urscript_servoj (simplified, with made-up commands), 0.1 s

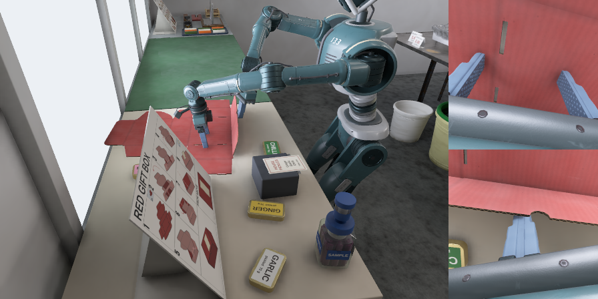R joints 106 -4 -116 82 -79 62 -122, 461 87 82, 18 4 -98, 42 -91 4, 0. L joints 88 9 -119 34 -62 81 -155, 597 166 17, -16 -1 -99, 7 -100 0, 95. Torso joints 409. Base. Camera 437 1251 678, 7 -83 -55, -100 -7 -2
right: servoj([1.8491, -0.0727, -2.0322, 1.4285, -1.3858, 1.0848, -2.1350])
right: rq_move(255)
left: servoj([1.5367, 0.1564, -2.0744, 0.5950, -1.0821, 1.4127, -2.7063])
left: rq_move(35)
set_torso([0.409])
set_base([0.000, 0.000, 0.0000])

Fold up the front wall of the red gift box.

right: servoj([1.8024, 0.0069, -2.0028, 1.3140, -1.3128, 1.1191, -2.2547])
left: servoj([1.5001, 0.1367, -2.0746, 0.5487, -1.0767, 1.4173, -2.7369])
set_torso([0.408])
set_base([0.000, 0.000, -0.0002])
